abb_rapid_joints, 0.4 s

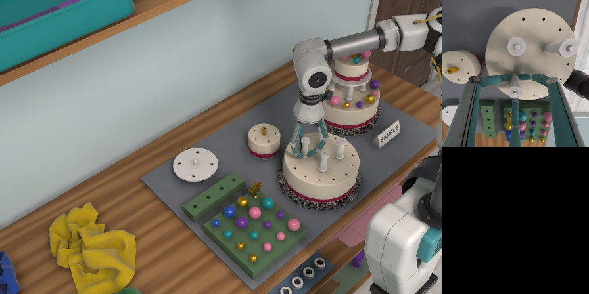R joints 117 49 -110 112 -77 82 89, 450 -155 125, 0 0 -100, -88 48 0, 15, tips 0 -14 199, 12 7 199, -11 7 199. Torso joints 313. Camera -177 645 1158, 56 -44 -71, -65 -76 -4
MoveAbsJ [117.0,48.9,-110.4,112.1,-77.3,82.4,88.5], vmax, fine, tool0;
g_MoveTo 14.5;
Set_thumb [0.0,-14.3,199.2];
Set_index [11.7,7.1,199.0];
Set_middle [-11.0,6.7,199.2];
Set_torso [312.5];

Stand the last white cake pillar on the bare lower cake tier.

g_MoveTo 28.8;
Set_thumb [0.0,-22.7,199.2];
Set_index [19.3,11.2,199.4];
Set_middle [-19.9,11.9,199.3];
